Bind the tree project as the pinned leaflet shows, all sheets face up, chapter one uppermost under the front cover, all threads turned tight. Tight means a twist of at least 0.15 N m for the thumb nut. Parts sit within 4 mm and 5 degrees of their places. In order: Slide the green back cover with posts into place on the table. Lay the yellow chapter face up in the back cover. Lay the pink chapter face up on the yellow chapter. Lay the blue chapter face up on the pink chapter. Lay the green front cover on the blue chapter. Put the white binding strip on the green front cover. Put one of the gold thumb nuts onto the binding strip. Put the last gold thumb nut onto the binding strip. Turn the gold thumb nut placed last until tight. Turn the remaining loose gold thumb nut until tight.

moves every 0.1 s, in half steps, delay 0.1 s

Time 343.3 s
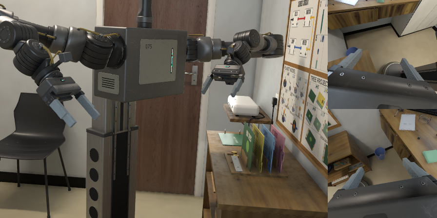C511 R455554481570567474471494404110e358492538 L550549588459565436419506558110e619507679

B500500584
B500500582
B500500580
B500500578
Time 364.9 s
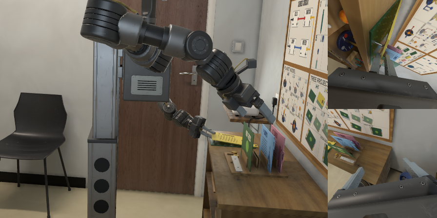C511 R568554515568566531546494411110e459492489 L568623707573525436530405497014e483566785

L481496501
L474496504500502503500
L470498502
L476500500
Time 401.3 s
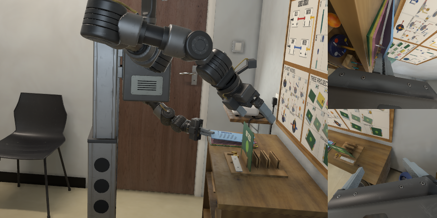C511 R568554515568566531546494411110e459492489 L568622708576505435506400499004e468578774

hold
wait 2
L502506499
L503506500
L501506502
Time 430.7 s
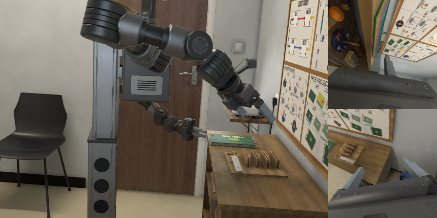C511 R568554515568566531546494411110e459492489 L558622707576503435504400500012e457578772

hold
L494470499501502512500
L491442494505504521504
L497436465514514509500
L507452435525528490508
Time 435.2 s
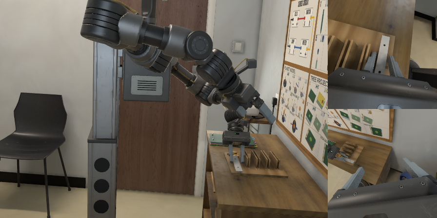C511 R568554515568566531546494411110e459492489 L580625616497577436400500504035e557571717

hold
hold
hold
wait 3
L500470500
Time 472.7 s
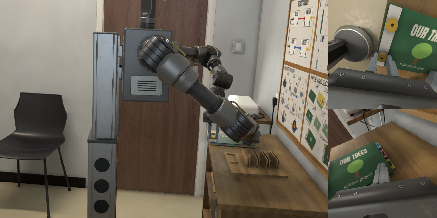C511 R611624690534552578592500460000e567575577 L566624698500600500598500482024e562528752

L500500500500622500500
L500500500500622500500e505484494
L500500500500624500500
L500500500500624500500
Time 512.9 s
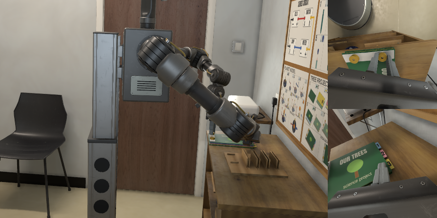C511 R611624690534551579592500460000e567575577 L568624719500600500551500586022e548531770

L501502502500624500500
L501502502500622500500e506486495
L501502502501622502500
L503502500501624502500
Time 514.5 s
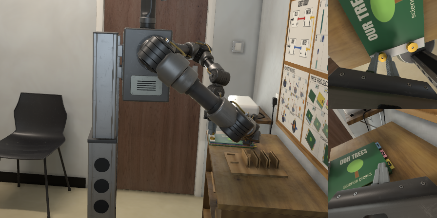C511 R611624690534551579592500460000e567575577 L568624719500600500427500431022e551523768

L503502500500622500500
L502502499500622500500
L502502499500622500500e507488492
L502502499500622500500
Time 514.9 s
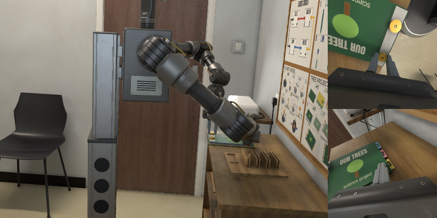C511 R611624690534551579592500460000e567575577 L568624719500600500400500510022e552521767

L502502499500614500510
L502502499500574500500
L502502499500530500500
L501502502
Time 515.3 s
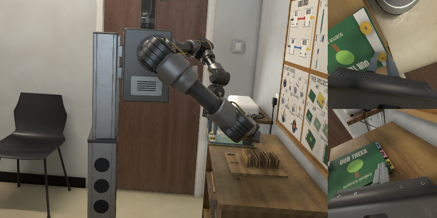C511 R611624690534551579592500460000e567575577 L568624718500600500432500573031e553519766

L501500502500492500500
L501500502500452500500
L503500500500408500500e498504501
L501502502500384500500
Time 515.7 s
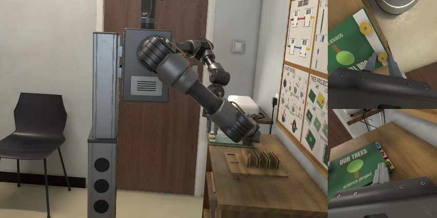C511 R611624690534551579592500460000e567575577 L568624718500600500426500567032e553519766

L503502500500378500500
L501502502500378500500
L501500502500378500500e497508502
L500502500500376500500
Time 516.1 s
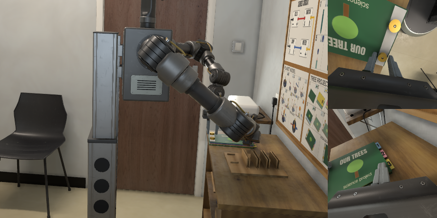C511 R611624690534551579592500460000e567575577 L568624719500600500400500491032e552522767

L500502500500378500500
L503502500500378500500
L503500500500378500500e496506505
L501502502500376500500
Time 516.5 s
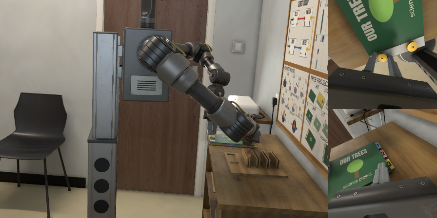C511 R611624690534551579592500460000e567575577 L568624719500600500442500419032e551524768

L500502500500376500500
L502502499500378500500
L503500500500378500500e497508502
L503500500500378500500
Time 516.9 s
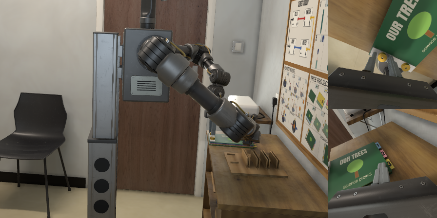C511 R611624690534551579592500460000e567575577 L568624718500600500524500403032e550526769

L501500502500376500500
L501502502500376500500e497506502
L503502500500378500500
L502502499500380500500
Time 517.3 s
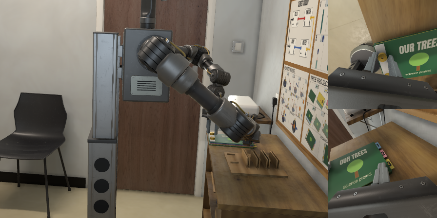C511 R611624690534551579592500460000e567575577 L568624719500600500589500455032e549528769

L500502500500378500500
L500500500500378500500e498504501
L502500499500378500500
L502500499500378500500
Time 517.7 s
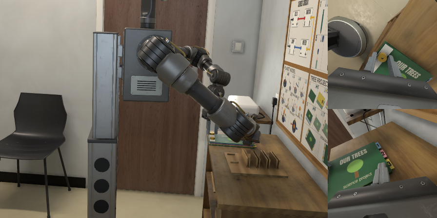C511 R611624690534551579592500460000e567575577 L568624719500600500593500537032e548530770

L503502500498376501500
L501502502498376501500
L501502502500384500482e498504501
L501502502500424500500
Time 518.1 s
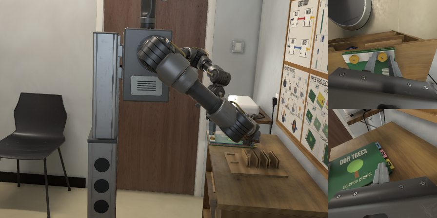C511 R611624690534551579592500460000e567575577 L568624718500600500533500594032e548532770

hold
L502500499500494500500
hold
hold
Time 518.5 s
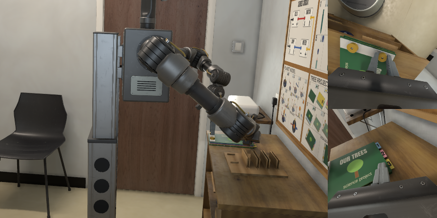C511 R611624690534551579592500460000e567575577 L568624719500600500499500600023e548532770

L500500500500502500492
hold
hold
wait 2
L503500500500546500500
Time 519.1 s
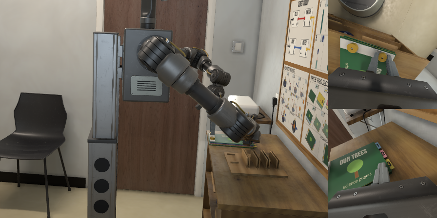C511 R611624690534551579592500460000e567575577 L568624719500600500500500600022e548532770

L503500500500594500500
L503500500500620500500
L501500502500624500500e505488496
L501500502500622500500
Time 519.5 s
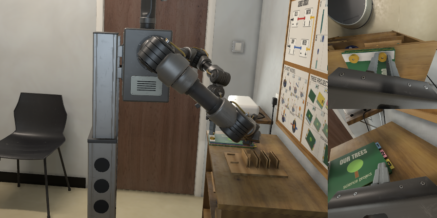C511 R611624690534551579592500460000e567575577 L568624719500600500550500587022e548531770

L501500502500622500500
L501500502500622500500
L501500502500622500500e506486495
L503500500500622500500
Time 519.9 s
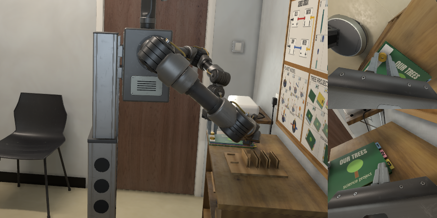C511 R611624690534551579592500460000e567575577 L568624719500600500598500520022e548530770

L503500500500624500500
L503500500500622500500
L503500500500622500500e506488495
L503500500500624500500
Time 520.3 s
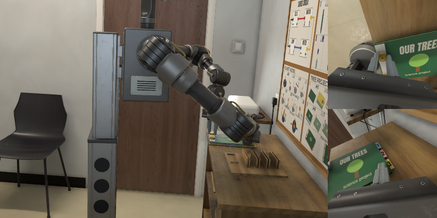C511 R611624690534551579592500460000e567575577 L568624719500600500579500439022e549527769

L503500500500624500500
L503500500500622500500
L503500500500622500500e506486495
L503500500500622500500
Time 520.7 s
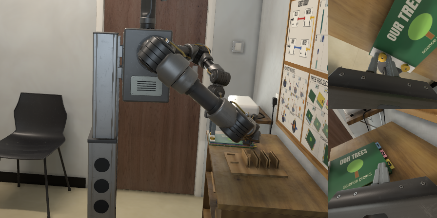C511 R611624690534551579592500460000e567575577 L568624719500600500506500400022e550526768

L502500499500624500500
L502500499500624500500e505488496
L502500499500622500500
L502500499500622500500
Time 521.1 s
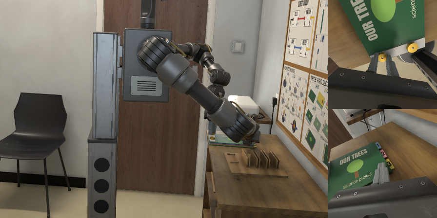C511 R611624690534551578592500460000e567575577 L568624719500600500428500430022e551523767

L502500499500622500500e504486499
L502500499500624500500
L503500500500624500500
L503500500500622500500e505486494
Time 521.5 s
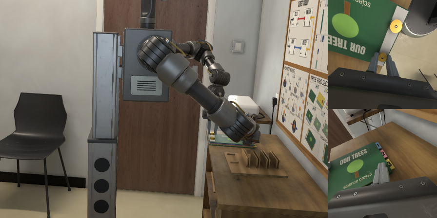C511 R611624690534551579592500460000e567575577 L568624719500600500400500509022e553521766

L503500500500614500510
L503500500500574500500
L503500500500530500500
hold
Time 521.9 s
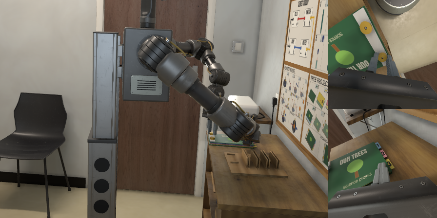C511 R611624690534551579592500460000e567575577 L568624718500600500432500573031e553519766

L501502502500492500500
L501502502500452500500
L500502500498408501500
L500502500498382501500e495508506
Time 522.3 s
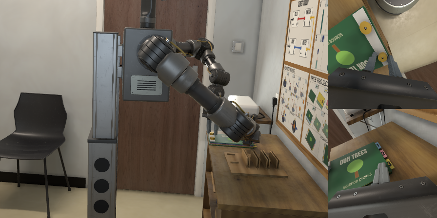C511 R611624690534551579592500460000e567575577 L568624718500600500425500567032e553519766

L501502502500378500500
L503500500500378500500
L500500500500378500500
L501500502500376500500
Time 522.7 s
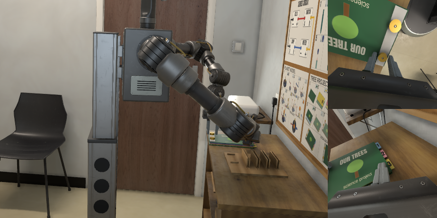C511 R611624690534551579592500460000e567575577 L568624718500600500400500490032e552521767

L501502502500378500500e498506501
L503502500500378500500
L502502499500378500500
L502500499500378500500
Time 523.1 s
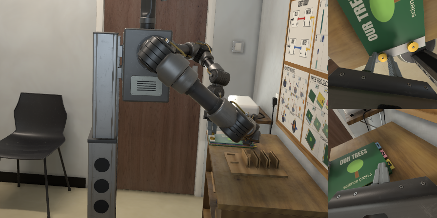C511 R611624690534551579592500460000e567576577 L568624719500600500442500418032e551523768

L501500502500378500500
L501502502500376500500e497508502
L501502502500378500500
L502502499500378500500
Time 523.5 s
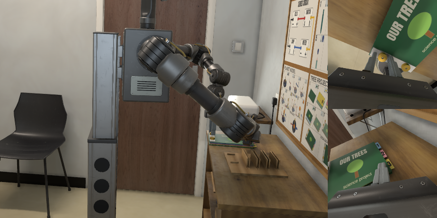C511 R611624690534551578592500460000e567575577 L568624719500600500524500403032e550526769

L502502499500376500500
L501500502500378500500e497506502
L501500502500378500500
L501502502498376501500
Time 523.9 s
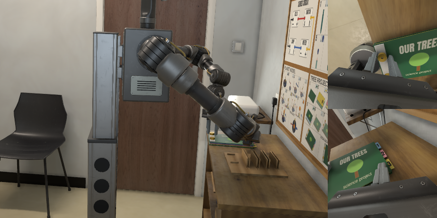C511 R611624690534551579592500460000e567575577 L568624719500600500589500455032e549528769

L502502499498376501500e497506502
L503500500500378500500
L502500499500380500500
L500502500500378500500
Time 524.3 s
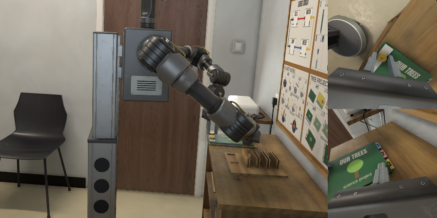C511 R611624690534551579592500460000e567575577 L568624719500600500592500538032e549529770

L500502500500376500500
L503500500500378500500e498506501
L503502500498386501482
L503502500500426500500
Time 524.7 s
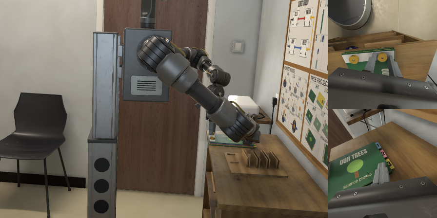C511 R611624690534551579592500460000e567575577 L568624719500600500532500595032e548532770

hold
L501500502500494500500
hold
L501500502500500500491
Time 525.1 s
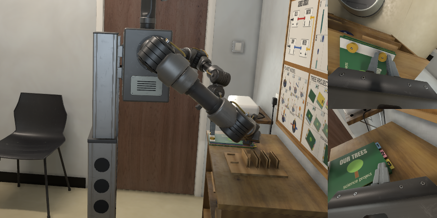C511 R611624690534551579592500460000e567575577 L568624718500600500499500600022e547533770

hold
hold
L501500502500548500500
L501500502501596502500e506490495
L501500502501620502500
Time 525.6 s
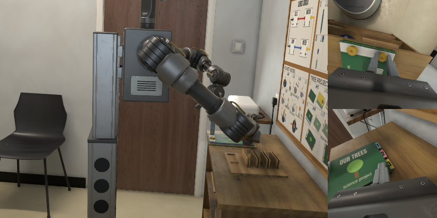C511 R611624690534551579592500460000e567575577 L568624718500600500519500598022e547532770

L501500502500624500500
L500500500500622500500e505490496
L500500500500622500500
L501500502501622502500
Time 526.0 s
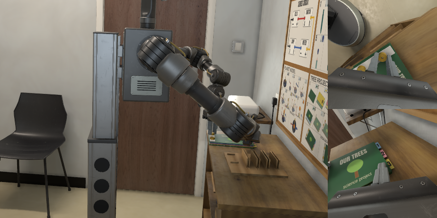C511 R611624690534551579592500460000e567575577 L568624718500600500587500550022e548531770

L501500502501622502500e506490495
L501500502500624500500
L501500502500622500500e506486495
L501500502500622500500
